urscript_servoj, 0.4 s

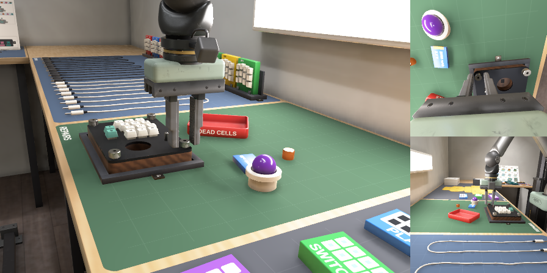R joints 97 34 29 113 -26 39 -52, 172 -452 45, 0 0 -100, 0 100 0, 24. Torso joints 481. Base. Camera -315 -247 235, 84 -42 -34, -43 -90 3
servoj([1.6954, 0.5991, 0.5085, 1.9727, -0.4516, 0.6789, -0.9056])
rq_move(198)
set_torso([0.481])
set_base([0.000, 0.000, 0.0000])

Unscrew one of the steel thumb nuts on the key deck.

servoj([1.4948, 0.5540, 0.2579, 1.9741, -0.2306, 0.6374, -0.1477])
